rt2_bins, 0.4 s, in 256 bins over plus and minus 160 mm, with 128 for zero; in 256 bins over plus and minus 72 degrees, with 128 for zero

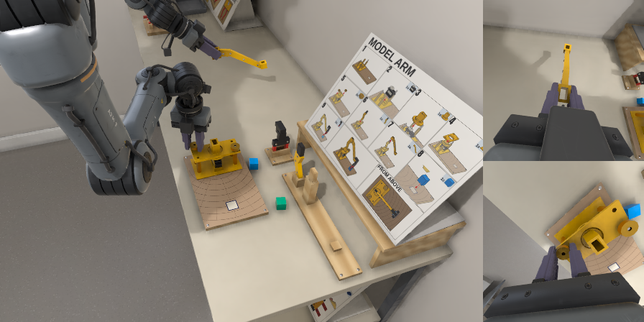R 244 79 90, 0 0 -100, 87 -50 0, 25. L 393 397 179, 74 -9 -67, -12 -99 0, 22. Base. Camera 140 -680 793, 21 67 -71, 95 -30 1

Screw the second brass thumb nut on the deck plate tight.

0 128 128 128 128 128 116 154 128 128 128 128 128 128 254 128 128 128
